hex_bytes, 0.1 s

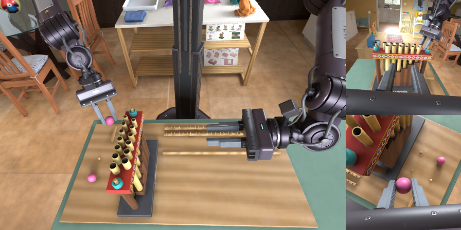R -239 467 392, 21 90 -38, -87 -1 -49, 28. L 74 365 247, -98 18 11, 11 0 99, 28. Base. Camera 662, -4 76 65, 100 5 0

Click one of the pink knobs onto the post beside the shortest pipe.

8ED75D6F4800800800FFB800800800800800800BEA800800800
